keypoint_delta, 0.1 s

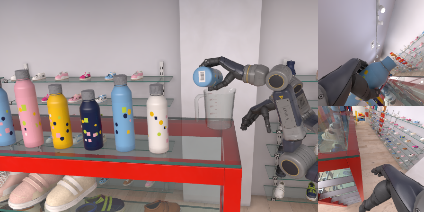R 398 459 1151, -26 87 -41, -73 11 68, 96, tips 15 -12 123, 21 106 124, 4 106 125, -13 107 122, -28 104 102. L 160 200 981, -80 53 30, 34 80 -49, 48, tips 18 -12 124, 20 -76 125, 4 -75 125, -13 -76 122, -28 -78 109. Camera 1888, -1 28 96, 100 4 0

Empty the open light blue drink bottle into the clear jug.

R500500500500500500500500500 L504499508486481494501508487t500466493i500520496m501509498r500504499l501503500
